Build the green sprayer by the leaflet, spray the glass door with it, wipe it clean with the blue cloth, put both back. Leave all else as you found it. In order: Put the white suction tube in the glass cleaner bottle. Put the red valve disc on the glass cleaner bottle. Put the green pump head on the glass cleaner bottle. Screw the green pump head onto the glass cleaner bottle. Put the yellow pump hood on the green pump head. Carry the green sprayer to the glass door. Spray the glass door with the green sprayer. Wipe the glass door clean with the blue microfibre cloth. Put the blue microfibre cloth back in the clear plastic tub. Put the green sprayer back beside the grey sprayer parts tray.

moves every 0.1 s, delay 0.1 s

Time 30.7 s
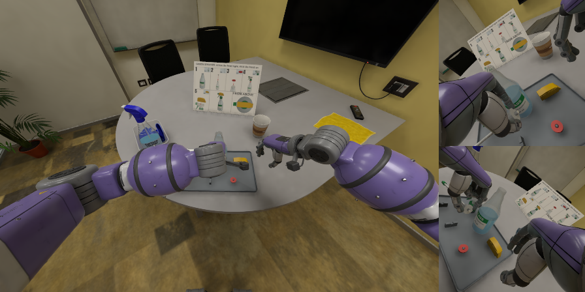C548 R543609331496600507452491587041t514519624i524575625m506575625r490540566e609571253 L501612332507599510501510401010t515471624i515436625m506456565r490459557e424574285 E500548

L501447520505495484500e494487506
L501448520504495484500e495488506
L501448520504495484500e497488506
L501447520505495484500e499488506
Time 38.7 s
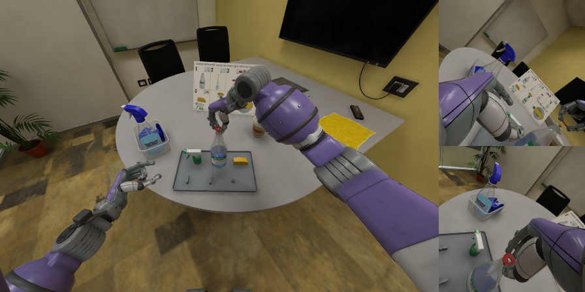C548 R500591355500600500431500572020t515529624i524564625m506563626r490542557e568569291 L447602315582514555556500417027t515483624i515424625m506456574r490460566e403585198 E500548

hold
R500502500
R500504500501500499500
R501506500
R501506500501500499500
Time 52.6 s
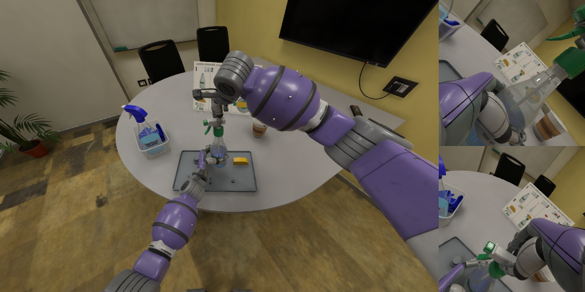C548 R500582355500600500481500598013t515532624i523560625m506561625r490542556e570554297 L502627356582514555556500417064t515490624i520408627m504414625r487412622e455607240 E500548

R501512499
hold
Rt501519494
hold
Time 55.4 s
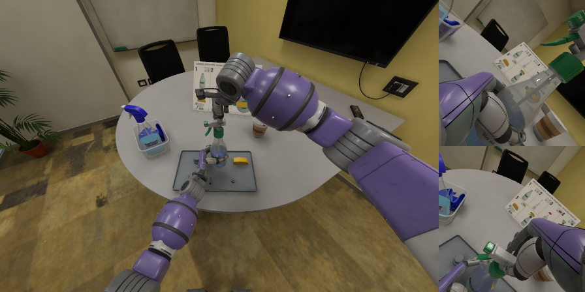C548 R500585355498600496481504598013t515532624i523559626m506560625r490543556e569555297 L502627356582514555556500417064t515490624i520407627m504414625r487412622e455607240 E500548

hold
R500501500500506500500t502521493i499489496m500491496
R500501500500512500500t503525491i498487495m500489495
R500501500500517500500i498487495
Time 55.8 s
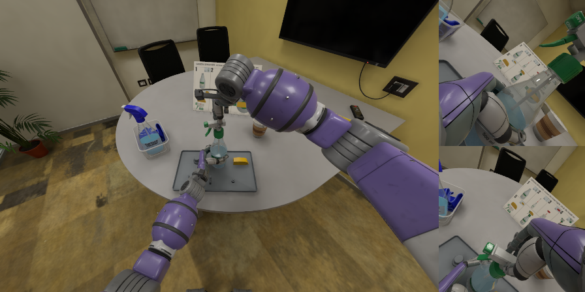C548 R500585356498600496486504599013t515532624i524559626m506560625r490543556e569555297 L502627356582514555556500417064t515490624i520407627m504414625r487412622e455607240 E500548

R500501500500519500500t503526490
R501501500499520499500
R501501500499521499500
R501501500500521500500
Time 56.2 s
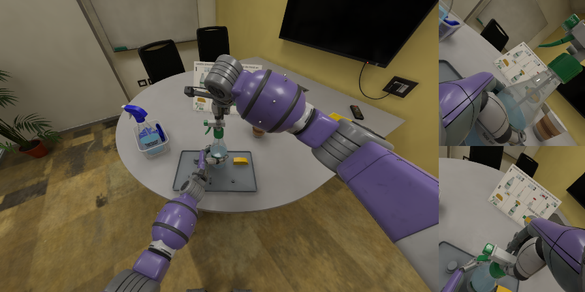C548 R500585355497600496512504599013t514532624i524558625m506560625r490543556e564556298 L502627356582514555556500417064t515490624i520407627m504414625r487412622e455607240 E500548

R500501500500521500500e486497504
R500501499500520500500e488490505
R500501500500520499500e489484506
R501500500500520499500e489481506
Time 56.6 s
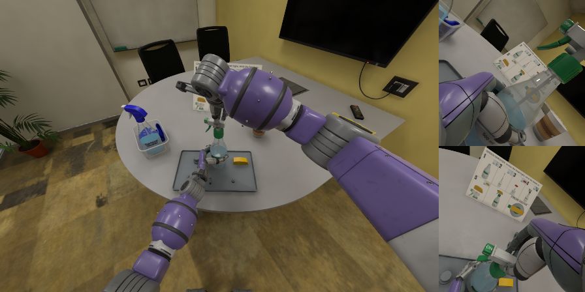C548 R500585355496600497541504591012t514532624i524558625m506560625r490543556e558554300 L502627356582514555556500417064t515490624i520408627m504414625r487412622e455608240 E500548

R501500500500520500500e489480506
R500501499500520500500e488480506
R500501500500521500500t505526490m499488494e486481505
R500500499499520500500e485482504
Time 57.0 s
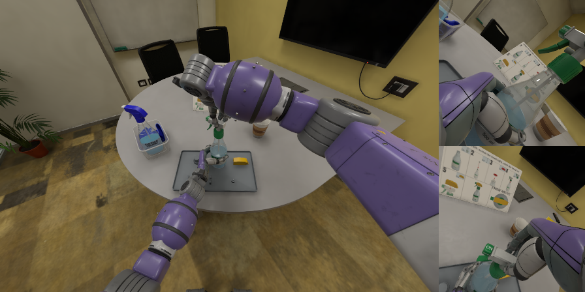C548 R500585355496600499565504576012t514532624i524558625m506560625r490543556e554546302 L502627356582514555556500417064t515490624i520408627m504414625r487412622e455607240 E500548

R501500500499520500500e485483503
R501500500500518500500e486485502
R500500500500514500500e488488501
R500500500500508500500
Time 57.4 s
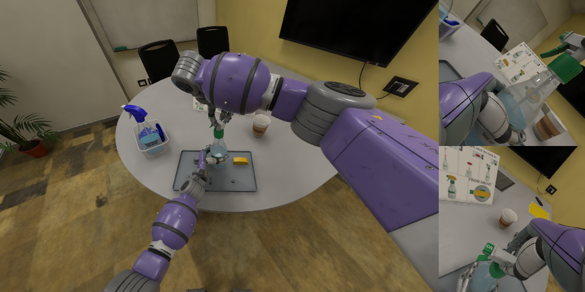C548 R500585355495600500583504556012t515532625i524558625m506560624r490543556e548539304 L502627356582514555556500417064t515490624i520408627m504414626r487412622e455608240 E500548

hold
R500500500500501500500
hold
hold
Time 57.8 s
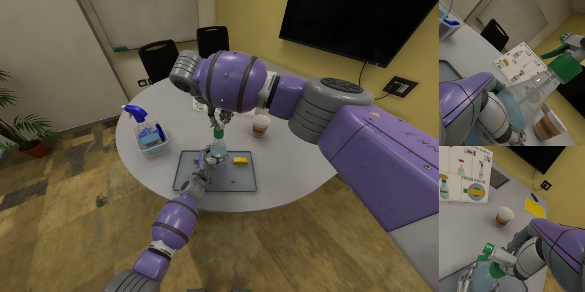C548 R500585355495600500586504551012t515532625i524558625m506560624r490543556e546538304 L502627356582514555556500417064t515490624i520408627m504414625r487412622e455607240 E500548

R500499500t503520493i498490496m500491496
R500497500t501507498i499497499m500497499e500492501
R500492500500500498500t500499500i500501500m500501500e498487501
R499487499500500497500t500499500i500501500e497485500
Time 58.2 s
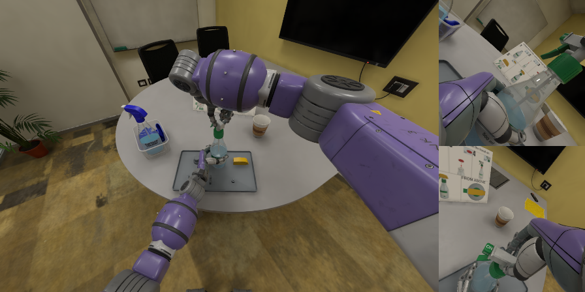C548 R500585355495600500586504551014t515531625i524559625m506561625r490543556e546537304 L502627356582514555556500417064t515490624i520408627m504414625r487412622e455607240 E500548

R498484499500499497500t500499500i500502500m500501500e495485500
R498487499500497497500t500499500i500502500m500502500e497485500
R499493500500486498500t500495500i500507500m500506500r500499503e510486500
R499498500500473500500t500491500i500512500m500512500r500498506e526489500
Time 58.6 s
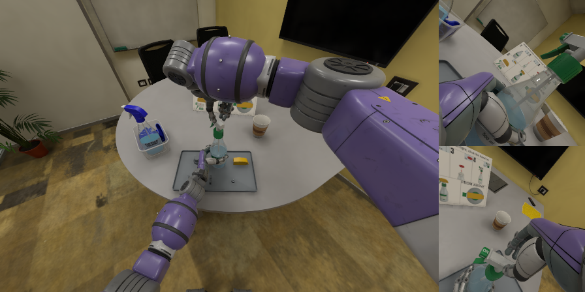C548 R500579355500600500584500554018t514529625i524562626m506563625r490543556e544531304 L502627356582514555556500417064t515490624i520408627m504414625r487412622e455607240 E500548

R501500500500460500500t500491500i500511500r500497507
R501501500500451500500i500507500r500499506 Lt502472495i500509500r501504500
R500499500500447500500r500500504
R500500500500447501500t501499500
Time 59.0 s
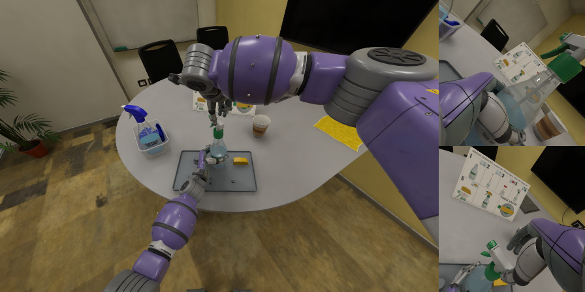C548 R500579355501600500539500592039t514520625i524574626m506574625r490540564e558528303 L502627356582514555556500417063t515490624i520409627m504413625r487411622e455607240 E500548

R500500500500447501500
R501500500500447501500r500500501 Lt501474496i500506501m501513498r500504500
R500500500500447501500e530504489
R500500500500448501500
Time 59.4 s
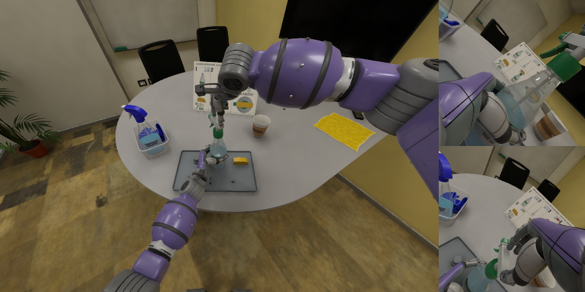C548 R500579355501600500466500594040t515519625i524574626m506574625r490541566e575530299 L502627356582514555556500417063t516489624i520409627m504413626r488411622e455607240 E500548

R500499501500451501500
R501500501499453501500
R500500501499454501500
R500501501500453501500
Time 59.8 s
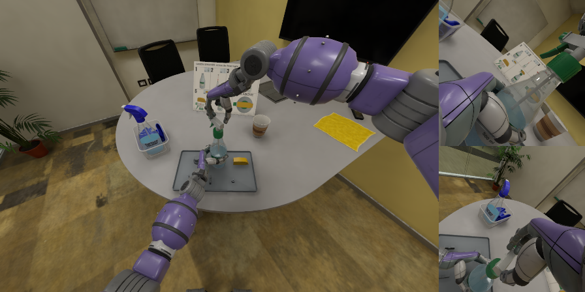C548 R500579355500600500414501550040t515519625i524574626m506574625r490541566e580533297 L502627356582514555556500417063t516489624i520408627m504413626r487411622e455607240 E500548

R500500501500451500500
R499500500500449500500
R499500500500450500500
R499501500500457500500e438488509
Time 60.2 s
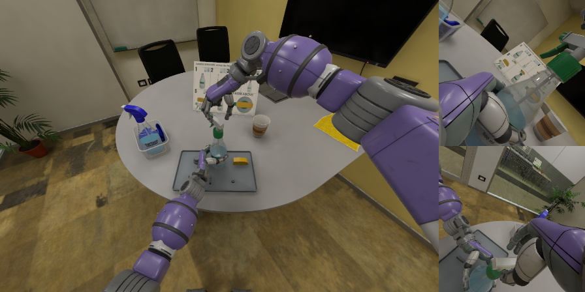C548 R500579355499600500401499483040t515519625i524574626m506574625r490541566e566537302 L502627356582514555556500417063t516489624i520408627m504413626r487411622e455607240 E500548

R500500499500468500500
R500499500501483499500
hold
hold
